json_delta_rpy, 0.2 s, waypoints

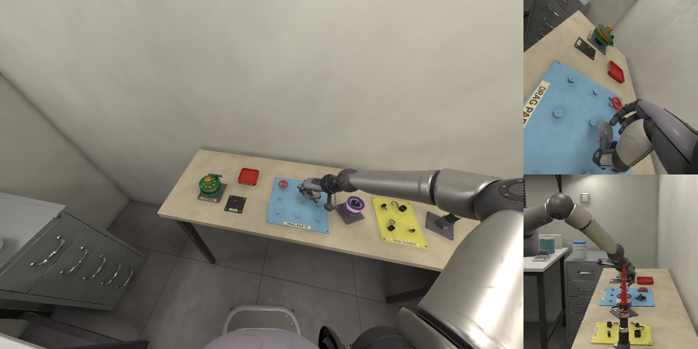R 513 -168 51, 1 0 -100, 68 74 1, 15, tips 14 20 91, 14 57 92, 6 37 54, -9 36 48. Base. Camera 129 -1 620, 66 1 -75, 2 -100 0

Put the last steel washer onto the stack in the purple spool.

{"arm": {"position": {"x": -13.3, "y": -64.3, "z": 22.2}, "rotation": {"roll": -0.1, "pitch": 0.2, "yaw": 0.1}, "grip": 0.00, "thumb": {"thumb_x": 0.0, "thumb_y": 6.3, "thumb_z": -2.5}, "index": {"index_x": 1.1, "index_y": -7.3, "index_z": -2.7}, "middle": {"middle_x": 0.0, "middle_y": 0.0, "middle_z": -0.4}, "ring": {"ring_x": 0.0, "ring_y": 0.2, "ring_z": -0.5}}, "base": {"forward": -0.2, "left": 0.0, "turn_left": 0.0}}
